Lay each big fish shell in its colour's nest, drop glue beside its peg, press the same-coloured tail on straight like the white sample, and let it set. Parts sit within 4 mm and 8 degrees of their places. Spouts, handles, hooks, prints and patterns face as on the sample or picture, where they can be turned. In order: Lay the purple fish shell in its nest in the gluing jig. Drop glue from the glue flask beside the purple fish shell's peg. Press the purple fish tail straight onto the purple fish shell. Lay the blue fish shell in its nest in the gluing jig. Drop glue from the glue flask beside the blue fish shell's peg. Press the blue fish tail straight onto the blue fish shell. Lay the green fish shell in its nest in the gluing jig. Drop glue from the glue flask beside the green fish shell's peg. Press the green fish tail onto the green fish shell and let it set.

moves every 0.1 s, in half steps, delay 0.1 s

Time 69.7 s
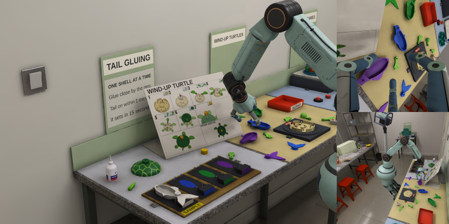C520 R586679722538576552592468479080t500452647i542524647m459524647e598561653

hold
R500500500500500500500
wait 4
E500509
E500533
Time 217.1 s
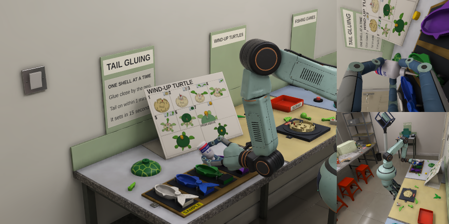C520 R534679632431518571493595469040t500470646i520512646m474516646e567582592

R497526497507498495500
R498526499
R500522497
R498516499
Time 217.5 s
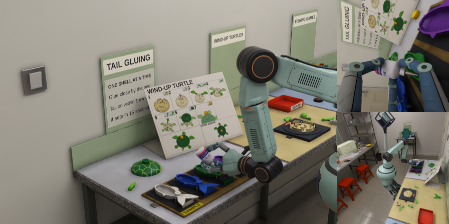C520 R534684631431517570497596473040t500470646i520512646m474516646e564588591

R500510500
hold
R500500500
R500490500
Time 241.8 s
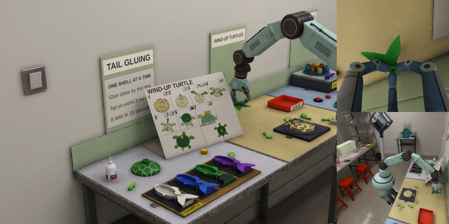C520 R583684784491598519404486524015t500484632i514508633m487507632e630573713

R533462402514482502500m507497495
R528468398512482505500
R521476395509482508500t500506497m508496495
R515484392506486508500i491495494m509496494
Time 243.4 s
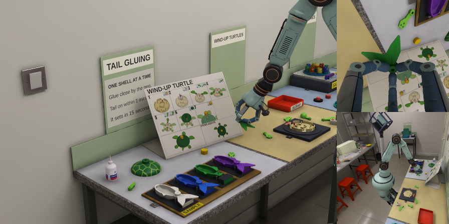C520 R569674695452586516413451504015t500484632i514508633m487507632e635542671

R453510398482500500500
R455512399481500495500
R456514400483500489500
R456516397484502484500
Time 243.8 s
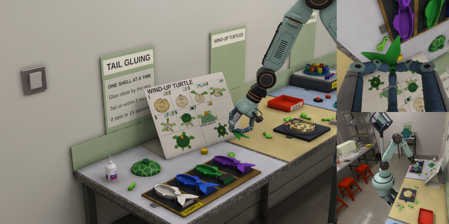C520 R559677673456590505411455510015t500484632i514508633m487507632e629545664

R456518394487502481500
R456520394490502478500
R457522396494502476500
R460526401498502475500
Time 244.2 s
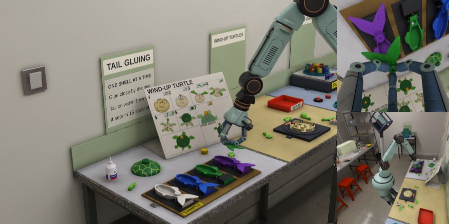C520 R550681650471596499405471515015t500484632i514508633m487507632e620551655

R464526409501502477500
R467526418501504480500t500506496i492494494m509496494
R476524430503502484500t500505497i493495495m508497495
R483520446502502488500
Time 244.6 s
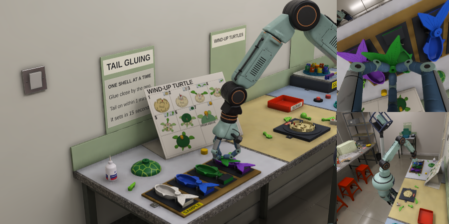C520 R543687632487599501402487516015t500484632i514508633m487507632e610561645

R490512465502502494500
R494508482
R498504490498500499500
hold
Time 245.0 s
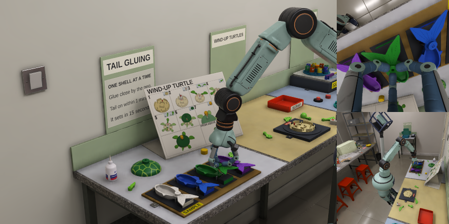C520 R542689627490599502402490517015t500484632i514508633m487507632e607565642

R500500500500500500500
hold
hold
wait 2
R497502500
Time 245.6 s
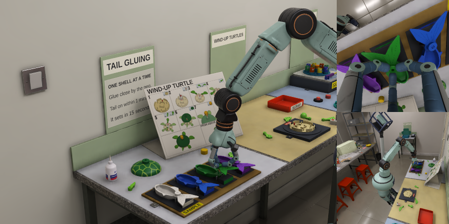C520 R542689627490599502402490517015t500484632i514508633m487507632e607565642

R496504502
R497508503503498500500
R497510503
R499510502
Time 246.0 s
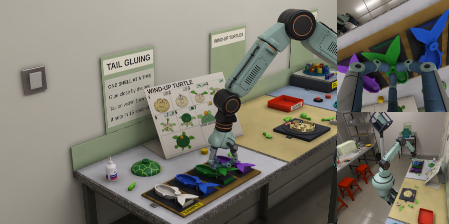C520 R541690627490599503402490516015t500484632i514508633m487507632e606566641

R500510500
R500510500
R500510500
R500508500
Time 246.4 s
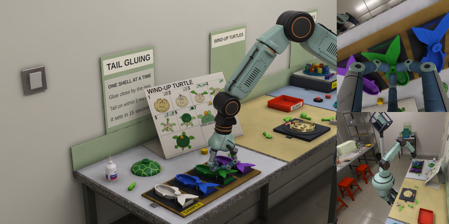C520 R541693628490599503402490516015t500484632i514508633m487507632e605567641

R500508500
R500508500
R500510500
R500510500
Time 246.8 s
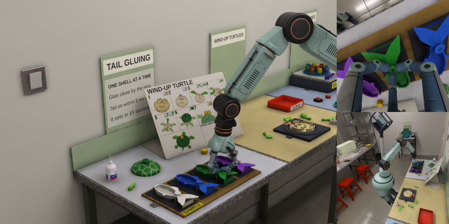C520 R541695628490599503402490516015t500484632i514508633m487507632e605568641

R501508498
R501506498
R500506500
R500508500t500506496i492494494m508496494
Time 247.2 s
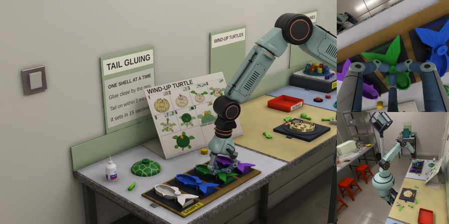C520 R541696627490599503402490516015t500484632i514508633m487507632e604569641

R500500500t500507495i490493493m510495493
hold
Rm510494493
hold
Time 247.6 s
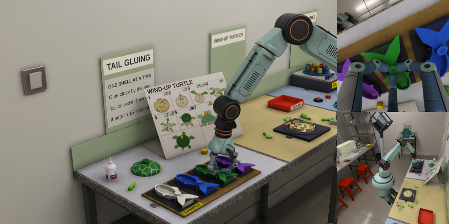C520 R541696627490599503402490516015t500484632i514507632m487507632e604569641

hold
hold
R500504500t500506496i491494495m508495495
R500506500t500505497i493495496m507496496
hold
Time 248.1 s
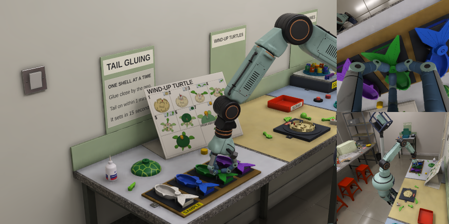C520 R541696627490599503402490516015t500484632i514507633m487507632e604569641

Rt500506496i491494494m508495495
Rt500507495i490494493m509495494
Rt500508495
Rt500506497i492495495m507496496
R500502500t500502499i497498499m503498499
R500500500t500499500i501500500m499500500
R500500500t500497500i503502500m497502500
R500498500t500494500i505503500m495503500
R500492500t500487500i511507500m489507500
R500482500t500490501i509506500
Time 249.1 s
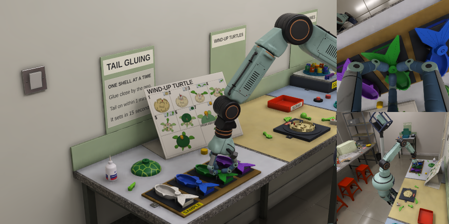C520 R541695627490599503402490516024t500479632i518509633m484509632e604569641

R500468500i506504500m493504501
R500456500t500499500
R500456500
R502462501
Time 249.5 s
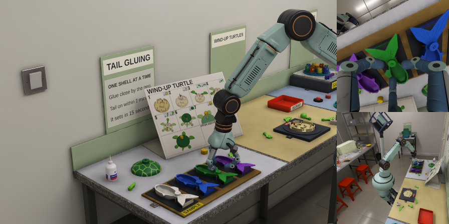C520 R541688627490599503402490516042t500471633i525514633m475514633e608564642

R500474500
R500484500
hold
R500498500
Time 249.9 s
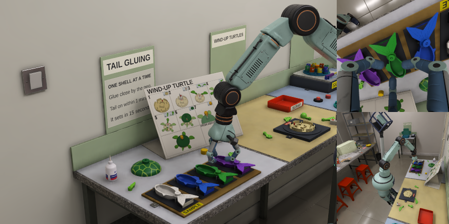C520 R541682627490599503402490516042t500471632i525514633m475514633e610562642

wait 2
Rt500498502i501501502m498502502
Rt500487510i511507510m488507510
Rt500468515i528516515m472517515
Rt500457512i537521512m463521512
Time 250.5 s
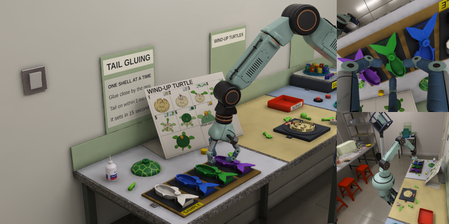C520 R541682627490599503402490516070t500456643i537522643m463521643e610562642

Rt500466505i533519504m467519504
Rt500479498i520512498m480512498
Rt500490498
Rm497502499
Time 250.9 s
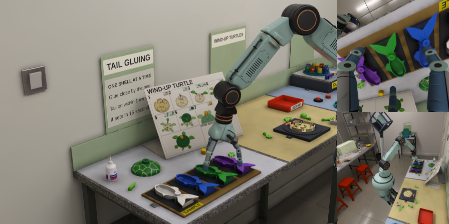C520 R541682627490599503402490516142t500420647i570540647m430540647e610562642

hold
R500494500
R500484500
R499468507496502505500
R500452521492506509500
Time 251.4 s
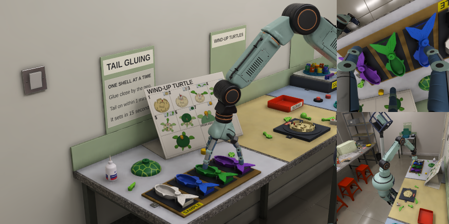C520 R541680627490599503402489516142t500418647i571541646m429541647e612559643

R502446541489508517500
R506450558486510522500
R512456570487510528500
R516464574489510532500
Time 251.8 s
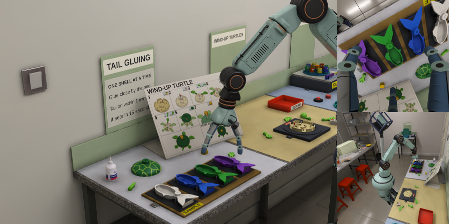C520 R541669637475597495406477524142t500418647i571541646m429541647e622549652

R519472574494512532500
R520476572498514530500
R523478569502514528500
R522482563508514525500
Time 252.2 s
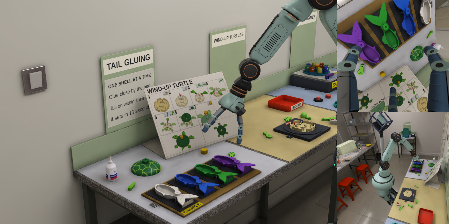C520 R545663653453588495416457534142t500418647i571541646m429541647e633541658

R520488554509514521500
R517492545510512516500
R513494534509508511500
R510496522505506507500
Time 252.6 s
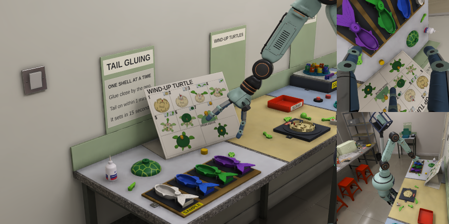C520 R549659664440580505427443537142t500418647i571541646m429541647e638539660

R505500510
R502500504502502501500
hold
hold
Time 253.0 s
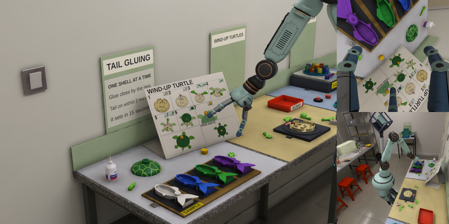C520 R550659666439579508429441538142t500418647i571541646m429541647e638539660

hold
hold
hold
hold
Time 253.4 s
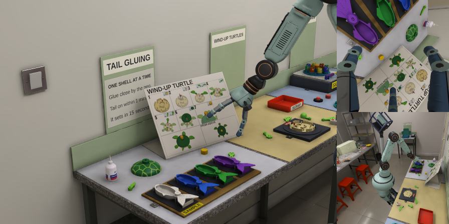C520 R550659666439579508429441538142t500418647i571541646m429541647e638539660

hold
hold
hold
hold
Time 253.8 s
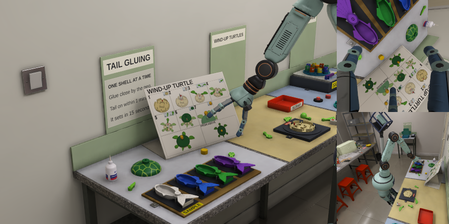C520 R550659666439579508429441538142t500418647i571541646m429541647e638539660

hold
hold
hold
hold
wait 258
done
